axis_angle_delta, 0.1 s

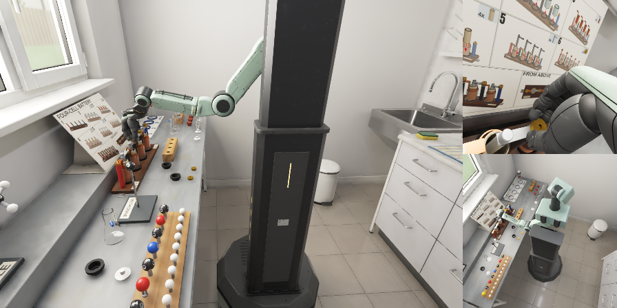R 190 694 164, 3 4 -100, 69 73 5, 19, tips 20 38 148, 31 71 149, 8 82 150, -13 51 67. Base. Camera -968 272 627, 90 -6 -44, -6 -100 1

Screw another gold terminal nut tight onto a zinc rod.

position: 0.3 -0.3 -0.2; rotation: -0.97 -0.15 -0.20 0.4; gripper: 3.0; thumb: -0.1 -0.7 0.0; index: -0.1 0.7 0.0; middle: 0.0 0.4 0.0; ring: 0.0 -0.2 0.6
base: 0.0 0.0 0.0
